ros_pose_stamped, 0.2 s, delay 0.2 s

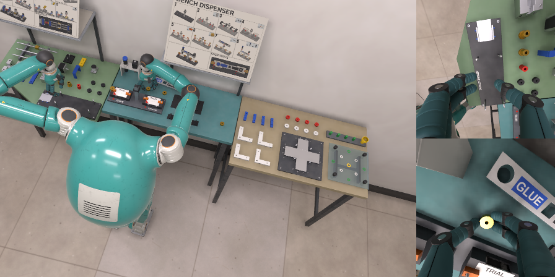R 554 15 817, 0 0 -100, 50 -86 0, 19, tips 0 -18 145, 12 17 147, -12 18 147. L 314 406 948, 1 0 -100, 98 -18 1, 30, tips 0 24 146, 12 -23 146, -12 -23 146. Base. Camera -600 -367 2462, 49 -1 -87, 21 -97 13
right_pose: {position: {x: 0.5536, y: 0.0150, z: 0.8167}, orientation: {x: -0.965, y: -0.260, z: 0.000, w: 0.001}}
right_gripper: {position: 0.0187}
right_thumb: {thumb_x: 0.0000, thumb_y: -0.0183, thumb_z: 0.1454}
right_index: {index_x: 0.0115, index_y: 0.0172, index_z: 0.1465}
right_middle: {middle_x: -0.0115, middle_y: 0.0178, middle_z: 0.1465}
left_pose: {position: {x: 0.3139, y: 0.4063, z: 0.9481}, orientation: {x: 0.769, y: 0.639, z: 0.002, w: 0.002}}
left_gripper: {position: 0.0302}
left_thumb: {thumb_x: 0.0000, thumb_y: 0.0241, thumb_z: 0.1458}
left_index: {index_x: 0.0115, index_y: -0.0233, index_z: 0.1465}
left_middle: {middle_x: -0.0115, middle_y: -0.0233, middle_z: 0.1465}
base: {forward: 0.0000, left: 0.0000, turn_left: 0.000}

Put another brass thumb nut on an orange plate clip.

right_pose: {position: {x: 0.5510, y: 0.0190, z: 0.8268}, orientation: {x: -0.962, y: -0.273, z: 0.001, w: 0.000}}
right_gripper: {position: 0.0000}
right_thumb: {thumb_x: 0.0000, thumb_y: -0.0008, thumb_z: 0.1377}
right_index: {index_x: 0.0115, index_y: 0.0033, index_z: 0.1405}
right_middle: {middle_x: -0.0115, middle_y: 0.0028, middle_z: 0.1405}
left_pose: {position: {x: 0.3141, y: 0.4060, z: 0.9483}, orientation: {x: 0.769, y: 0.639, z: 0.002, w: 0.002}}
left_gripper: {position: 0.0298}
left_thumb: {thumb_x: 0.0000, thumb_y: 0.0240, thumb_z: 0.1458}
left_index: {index_x: 0.0115, index_y: -0.0233, index_z: 0.1460}
left_middle: {middle_x: -0.0115, middle_y: -0.0233, middle_z: 0.1460}
base: {forward: 0.0000, left: 0.0001, turn_left: 0.000}
